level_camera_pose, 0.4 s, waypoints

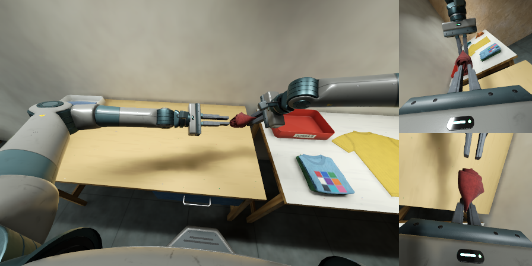R 236 433 456, -22 86 46, -5 -48 88, 10. L 115 403 430, 97 18 14, 4 48 -88, 14. Base. Head 5 48. Camera 1473, 0 75 67, 100 0 0
R559608364478586546495452588010 L529601358597518514504548412014 B500500500 E500500

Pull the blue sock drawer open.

R559608364478586546496452588005 B473500501
